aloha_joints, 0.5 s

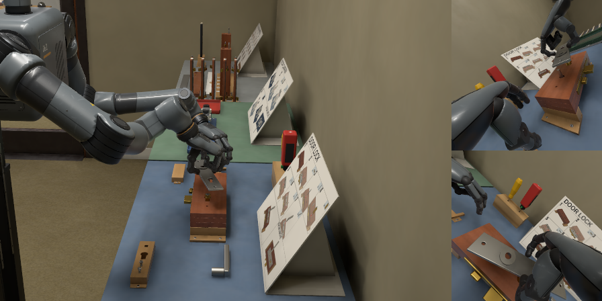R joints 54 27 -81 100 22 -75 84, 527 68 140, -3 -3 -100, 99 15 -3, 22, tips 18 20 108, 26 71 109, 6 45 63, -14 43 57. L joints 0 28 4 95 73 -59 -47, 547 292 89, 17 -31 -93, -76 56 -33, 64, tips 17 -6 124, 27 -87 125, 6 -87 124, -13 -40 67. Torso joints 798. Base. Camera 586 -1481 826, 0 93 -37, 100 1 3
[0.000, 0.482, 0.072, 1.658, 1.268, -1.027, -0.826, 0.67, 0.017, -0.006, 0.124, 0.027, -0.087, 0.125, 0.006, -0.087, 0.124, -0.013, -0.040, 0.067, 0.948, 0.472, -1.409, 1.738, 0.377, -1.311, 1.458, 0.23, 0.018, 0.020, 0.108, 0.026, 0.071, 0.109, 0.006, 0.045, 0.063, -0.014, 0.043, 0.057, 0.798, 0.000, 0.000, 0.000]

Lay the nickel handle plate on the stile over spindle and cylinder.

[0.000, 0.482, 0.071, 1.658, 1.268, -1.026, -0.826, 0.67, 0.017, -0.006, 0.124, 0.027, -0.087, 0.125, 0.006, -0.088, 0.124, -0.013, -0.040, 0.067, 0.940, 0.293, -1.401, 1.559, 0.343, -1.489, 1.692, 0.07, 0.020, 0.031, 0.105, 0.025, 0.061, 0.105, 0.006, 0.044, 0.064, -0.014, 0.043, 0.057, 0.798, 0.000, 0.000, 0.000]
